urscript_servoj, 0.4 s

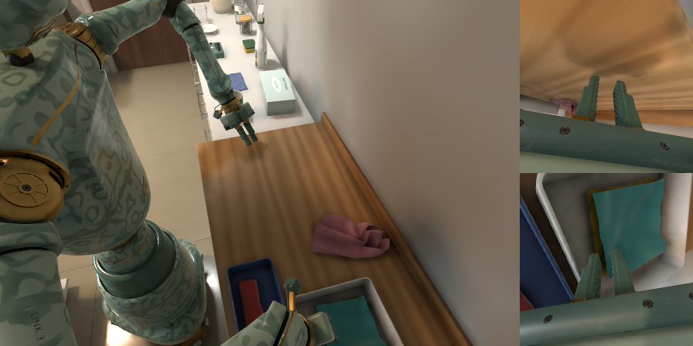R joints 49 72 -62 96 76 -55 -48, 518 -445 62, 49 2 -87, 87 4 49, 15. L joints 107 46 -148 106 155 4 111, 484 202 45, 38 -54 -75, 81 59 -1, 20. Torso joints 356. Base. Camera 371 -551 767, 12 63 -77, 98 -20 -1
servoj([0.8619, 1.2581, -1.0882, 1.6813, 1.3233, -0.9624, -0.8390]) # right
rq_move(221) # right
servoj([1.8637, 0.8047, -2.5776, 1.8493, 2.6967, 0.0675, 1.9295]) # left
rq_move(208) # left
set_torso([0.356])
set_base([0.000, 0.000, 0.0000])

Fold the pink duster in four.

servoj([0.9719, 1.2500, -1.0720, 1.6793, 1.5236, -1.2230, -0.8309]) # right
rq_move(227) # right
set_base([0.000, 0.000, -0.0001])
